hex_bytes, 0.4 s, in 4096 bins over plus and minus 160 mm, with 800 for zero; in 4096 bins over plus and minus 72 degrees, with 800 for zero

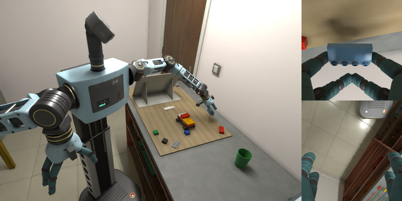R -215 449 314, 0 100 0, 64 0 76, 112, tips 19 -66 131, 19 66 131, -19 66 131, -19 -66 131. L 513 737 1071, 59 81 5, -8 -1 100, 56, tips 19 33 130, 19 -39 131, -19 -5 124, -19 6 124. Base. Camera 1702, 2 53 85, 100 -4 0

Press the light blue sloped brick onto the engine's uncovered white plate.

8077FE7FF800800800000800800800800800800800800800800800800B636D54AF9BC7FCA5BA04800800800800800800800800800800800800800800800
